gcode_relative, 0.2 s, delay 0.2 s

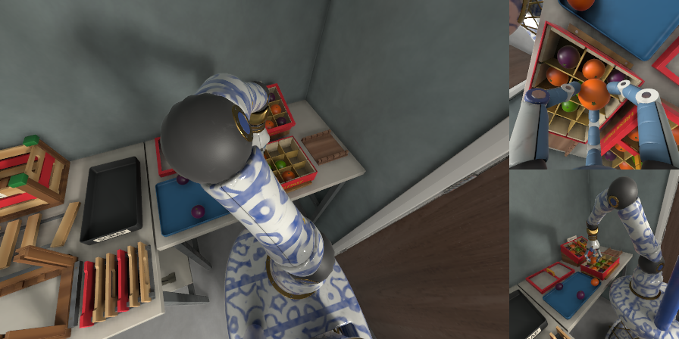R 423 11 110, 0 0 -100, 100 9 0, 44, tips 0 -31 146, 26 15 146, -26 15 146. Base. Head -16 56. Camera 8 132 672, 54 -15 -83, -27 -96 0

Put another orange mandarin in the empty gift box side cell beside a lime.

G91 G1 X19.9 Y-35.4 Z-5.3 A0.0 B0.0 C0.0 S29.2
